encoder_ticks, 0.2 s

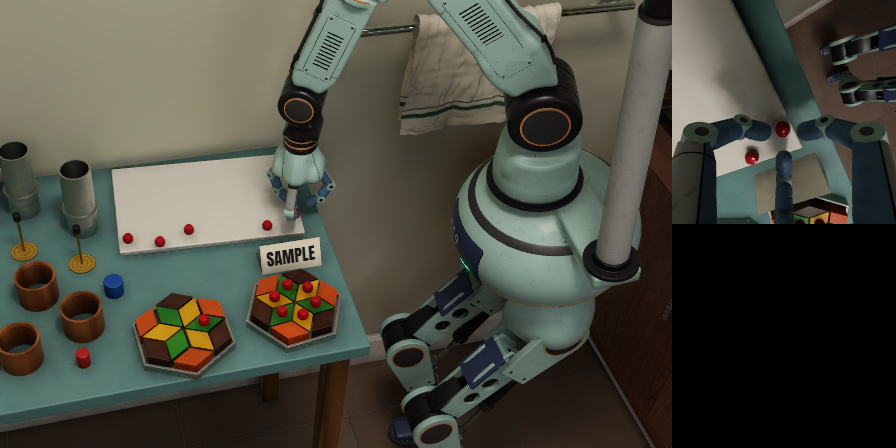R joints 15 26 128 8 18 -148, 340 -103 32, 0 0 -100, -59 81 0, 30, tips 0 -23 133, 20 11 133, -20 12 133. Torso joints 250. Base. Camera 638 1125 1248, -21 -68 -70, -97 22 8
2223,2340,3499,2134,2256,360,30,0,-23,133,20,11,133,-20,12,133,250,0,0,2048

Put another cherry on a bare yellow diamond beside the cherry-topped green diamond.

2221,2344,3499,2126,2251,371,31,0,-23,133,20,11,133,-20,12,133,250,0,0,2048
